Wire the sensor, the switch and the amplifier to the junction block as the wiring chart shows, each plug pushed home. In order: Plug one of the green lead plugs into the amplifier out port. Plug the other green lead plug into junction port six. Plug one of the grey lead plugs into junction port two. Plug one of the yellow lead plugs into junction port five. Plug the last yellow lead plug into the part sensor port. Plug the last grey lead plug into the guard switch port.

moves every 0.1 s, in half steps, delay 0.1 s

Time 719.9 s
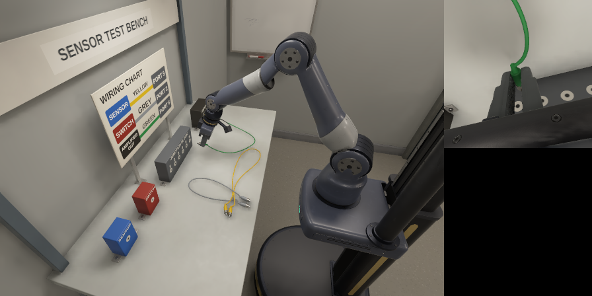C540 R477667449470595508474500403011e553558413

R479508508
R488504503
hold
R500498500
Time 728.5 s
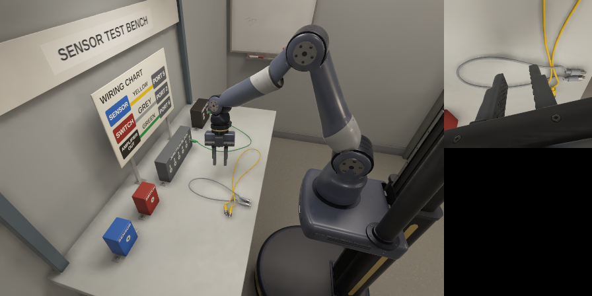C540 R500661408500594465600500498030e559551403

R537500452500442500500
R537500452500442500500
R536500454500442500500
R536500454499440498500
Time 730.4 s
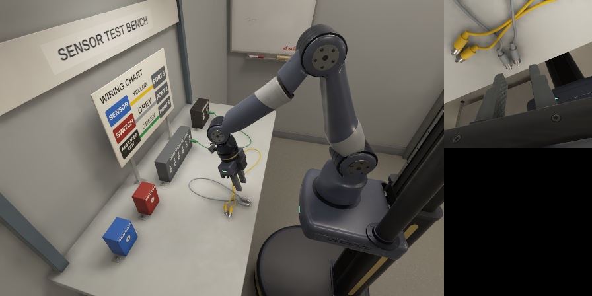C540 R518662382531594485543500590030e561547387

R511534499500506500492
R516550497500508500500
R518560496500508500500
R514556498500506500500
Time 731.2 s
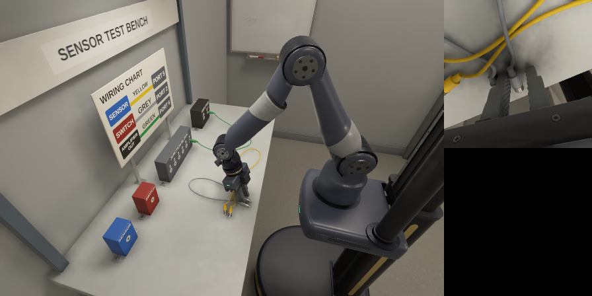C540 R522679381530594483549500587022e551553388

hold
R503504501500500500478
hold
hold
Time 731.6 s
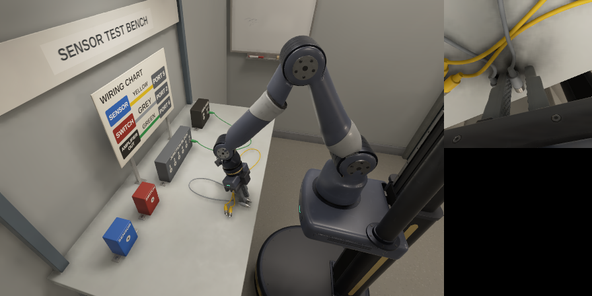C540 R522679381529594483549500587012e551553388

R504504505
hold
hold
R504504503
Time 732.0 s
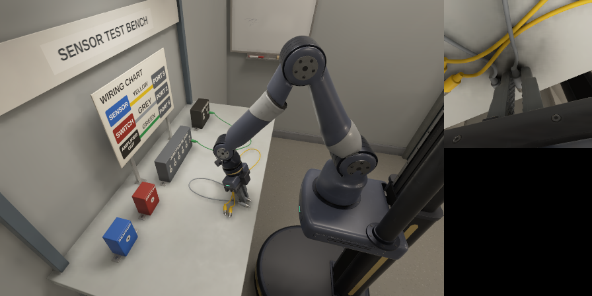C540 R522679381530594483549500587012e551553388

hold
hold
hold
hold
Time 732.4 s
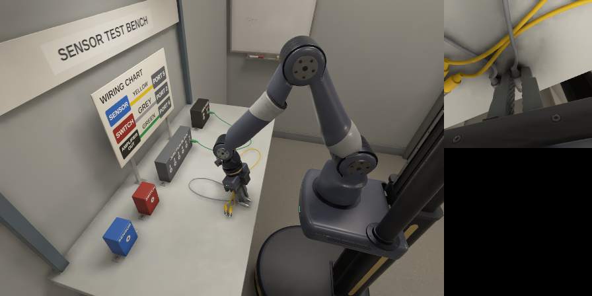C540 R522679381530594483549500587012e551553388

hold
hold
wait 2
R504496503
R504488503
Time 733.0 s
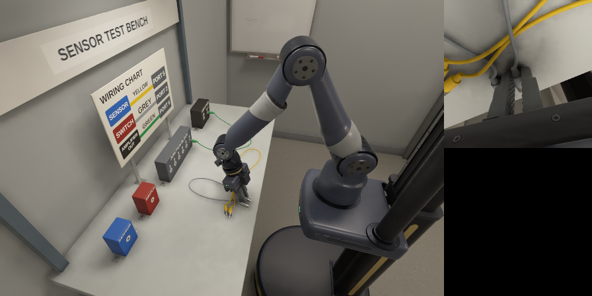C540 R522679381530594483549500587012e551553388

R499474503500506500500
R493464503500514500500
R486462507500526500500
R480466509500538500500
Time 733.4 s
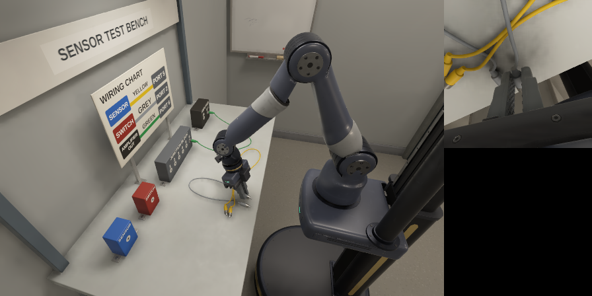C540 R521673382528594481556500583012e556550389

R475472512500548500500
R468480513500556500500
R465484514500558500500
R466486516500560500500
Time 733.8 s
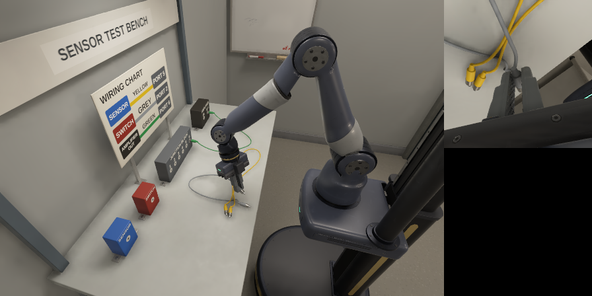C540 R515668384521594473580500561012e558549391

R466488516500560500500
R463490515501560502500
R462494518501560502500
R463496520500560500500
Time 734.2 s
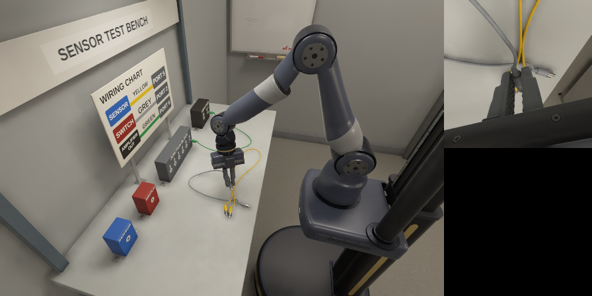C540 R506665388505594466599500513012e560549395

R463498520500560500500
R461500521500560500500
R461500521501560502500
R462500522501560502500
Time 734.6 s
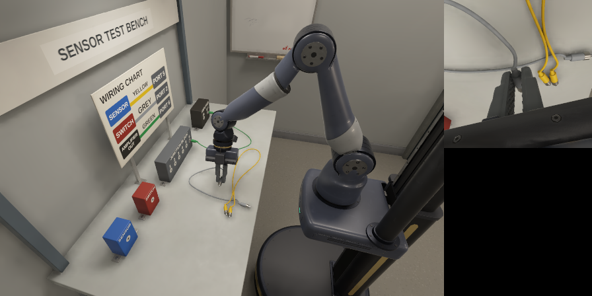C540 R498665392491594467596499473012e560549396

R464498521500560500500
R464498521500560500500
R464500521501560502500
R465500523501560502500
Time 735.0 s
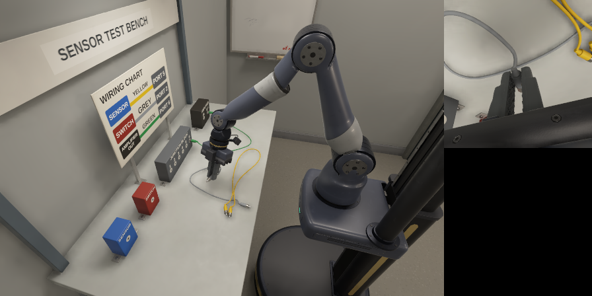C540 R490665396477594474574500433012e560549396

R465498525500560500500
R464498526500560500500
R464498526502560499500
R467500524502560499500
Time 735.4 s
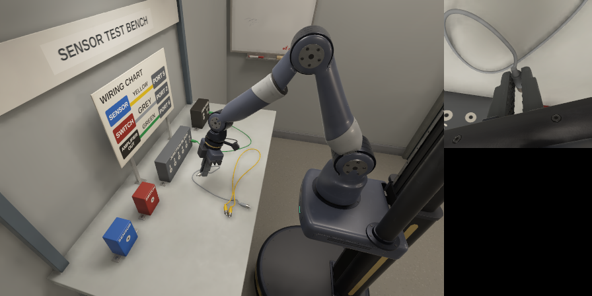C540 R480665402467594489531500405012e557550395

R467500524501560502500
R467500524501558502500
R466502522500548500500
R463506520500538500500
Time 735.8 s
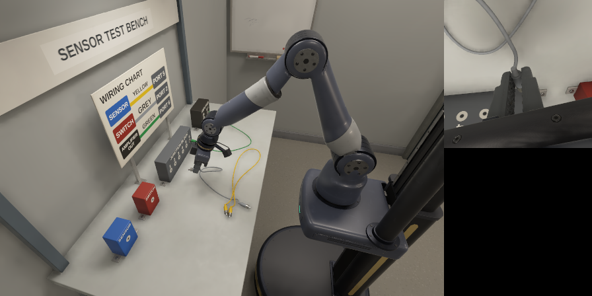C540 R473666408466594504488500401012e553553394

R466508516500524500500
R470510512501510502500
R480508509501504502500
R489504505
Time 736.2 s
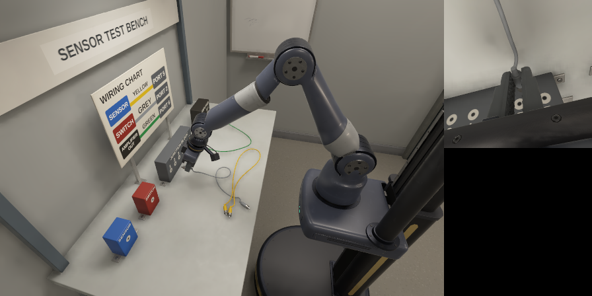C540 R465668411466594509473500404012e547557394

R496500502
hold
hold
hold
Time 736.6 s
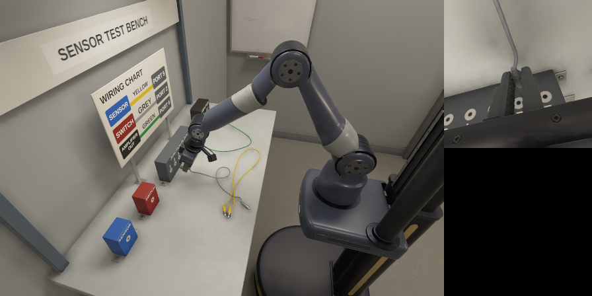C540 R464668411466594510473500404012e547558394

hold
hold
hold
hold
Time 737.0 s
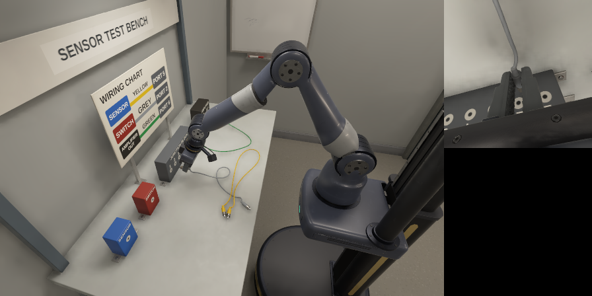C540 R464668411466594510473500404012e547558394

hold
hold
hold
hold
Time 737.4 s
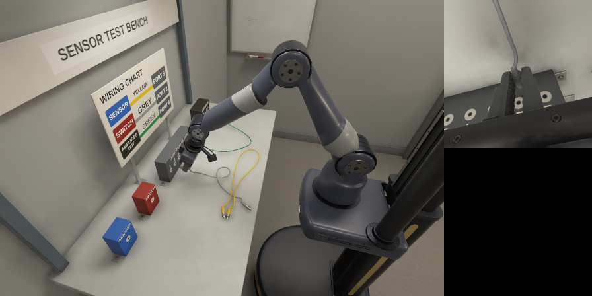C540 R464668411466594510473500404012e547558394

hold
hold
hold
R497498512501500502500
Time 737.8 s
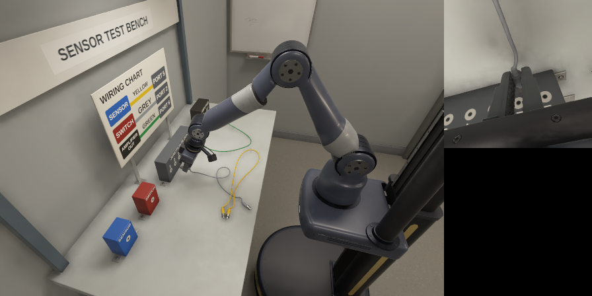C540 R464668411466594510473500404012e547558394

R493498523500500504500
R491498522500500504500
R490498516
R490500511
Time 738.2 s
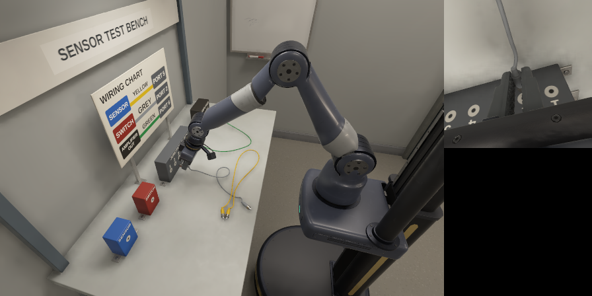C540 R462668415464593510473500404012e546559396

R488500508
R486498504
R488498503
R486498504
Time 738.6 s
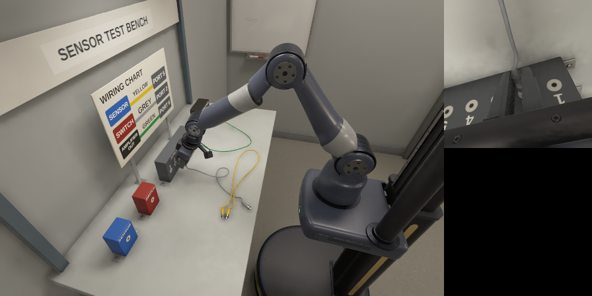C540 R459668416464593510473500404012e544560397

R483498506
R481500507
R479500508
hold
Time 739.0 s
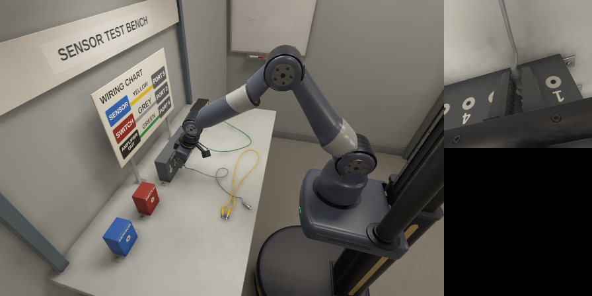C540 R458668417465593510473500404012e543562397

hold
R496500502
R504500500
hold
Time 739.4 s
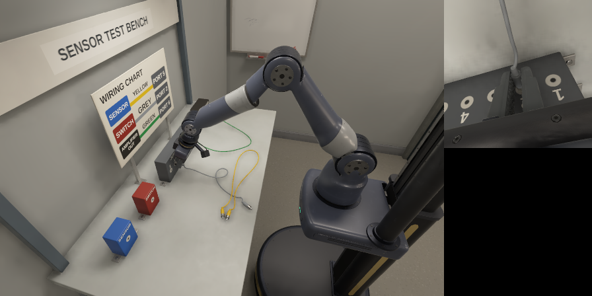C540 R457668417465593510473500404012e543562397

R504498500
hold
hold
hold
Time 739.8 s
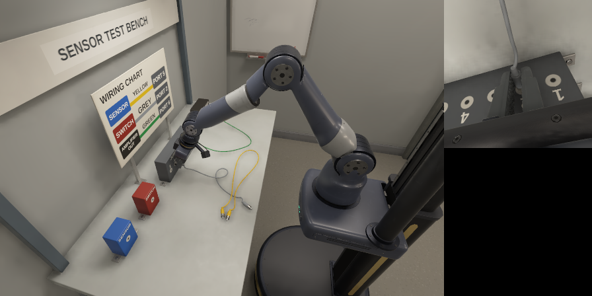C540 R457668417464593510473500404012e543561397

hold
hold
hold
hold
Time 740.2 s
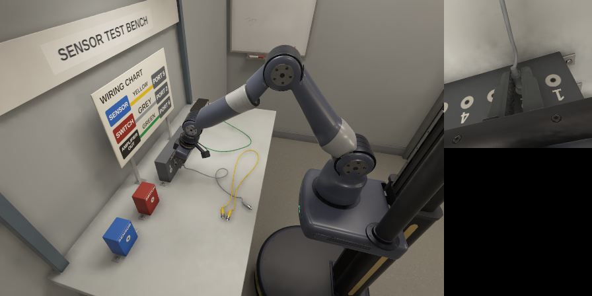C540 R457668417464593510473500404012e543561397

hold
hold
hold
hold
